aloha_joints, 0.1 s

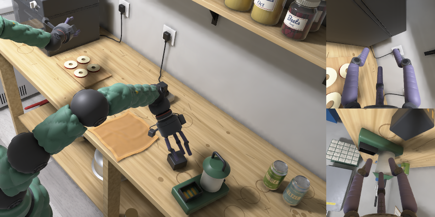R joints 0 21 29 73 -70 77 73, 579 -395 127, 0 -72 -69, 66 52 -54, 45. L joints 11 -9 62 68 -135 42 37, 671 452 225, 77 60 -20, 16 13 98, 63. Torso joints 166. Camera -87 -807 1042, 58 47 -67, 70 -70 12
[0.194, -0.155, 1.081, 1.193, -2.356, 0.734, 0.654, 0.62, 0.001, 0.370, 0.500, 1.283, -1.226, 1.344, 1.270, 0.44, 0.166]

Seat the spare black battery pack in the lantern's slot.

[0.194, -0.155, 1.081, 1.194, -2.355, 0.734, 0.654, 0.62, 0.023, 0.416, 0.440, 1.243, -1.105, 1.342, 1.008, 0.48, 0.166]
